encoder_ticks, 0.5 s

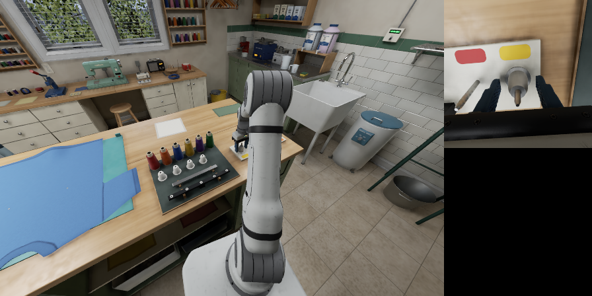R joints 22 31 102 0 47 -33, 557 -200 942, 0 0 -100, -18 98 0, 55. Torso joints 495. Base. Camera 2 121 1531, 69 -25 -68, -34 -94 0
2298,2399,3206,2050,2587,1677,55,495,0,0,2048

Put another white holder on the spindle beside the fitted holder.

2265,2321,3175,2050,2696,1710,55,495,0,0,2048
